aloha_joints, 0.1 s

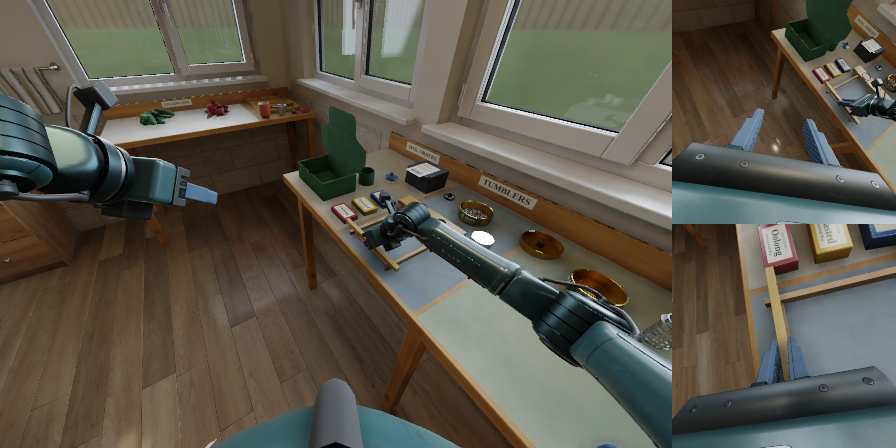R joints 53 24 -58 74 -133 57 11, 639 -101 826, 52 30 -80, 51 -86 1, 12. L joints 113 73 -92 137 -110 71 59, 445 230 1108, 73 -14 -67, -18 -98 0, 56. Torso joints 378. Base. Head 0 39. Camera 115 0 1317, 78 0 -63, 0 -100 0
[1.967, 1.266, -1.598, 2.383, -1.922, 1.247, 1.025, 0.51, 0.925, 0.423, -1.011, 1.294, -2.320, 0.990, 0.184, 0.11, 0.378, 0.000, 0.000, 0.000, -0.001, 0.682]

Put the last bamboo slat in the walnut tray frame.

[1.967, 1.266, -1.598, 2.383, -1.922, 1.247, 1.025, 0.51, 0.954, 0.438, -1.001, 1.335, -2.303, 1.040, 0.197, 0.00, 0.378, 0.000, 0.000, 0.000, 0.000, 0.682]
